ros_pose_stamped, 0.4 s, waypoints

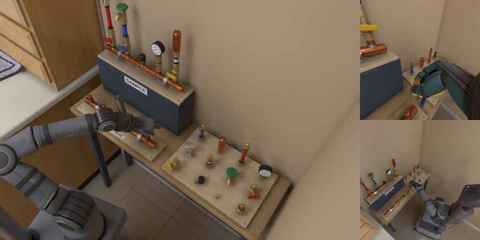R 454 -74 195, 64 8 -77, 13 -99 1, 10, tips 13 27 104, 18 49 105, 3 50 105. Base. Camera -172 -410 1105, 58 21 -78, 38 -92 4
pose: {position: {x: 0.4541, y: -0.0744, z: 0.1952}, orientation: {x: -0.937, y: -0.064, z: -0.342, w: 0.020}}
gripper: {position: 0.0099}
thumb: {thumb_x: 0.0132, thumb_y: 0.0270, thumb_z: 0.1038}
index: {index_x: 0.0178, index_y: 0.0491, index_z: 0.1049}
middle: {middle_x: 0.0029, middle_y: 0.0499, middle_z: 0.1050}
base: {forward: 0.0000, left: 0.0000, turn_left: 0.000}

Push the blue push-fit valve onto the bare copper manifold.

pose: {position: {x: 0.4991, y: 0.0782, z: 0.2052}, orientation: {x: -0.943, y: 0.022, z: -0.333, w: -0.011}}
gripper: {position: 0.0000}
thumb: {thumb_x: 0.0146, thumb_y: 0.0384, thumb_z: 0.1004}
index: {index_x: 0.0172, index_y: 0.0418, index_z: 0.1024}
middle: {middle_x: 0.0033, middle_y: 0.0455, middle_z: 0.1030}
